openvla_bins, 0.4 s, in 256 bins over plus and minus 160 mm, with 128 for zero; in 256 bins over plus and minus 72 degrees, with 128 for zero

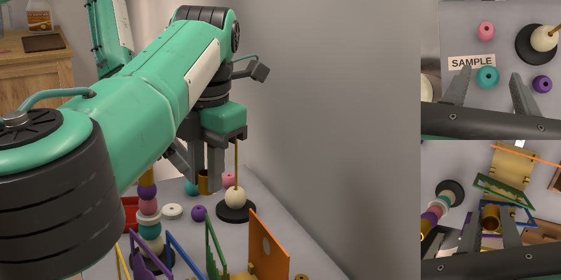R -6 55 781, 1 90 43, 72 29 -63, 23. L -42 53 1093, 58 70 42, 11 44 -89, 51. Camera 590, -2 -90 -44

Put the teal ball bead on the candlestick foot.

128 128 128 128 128 128 1 132 156 143 128 128 128 119
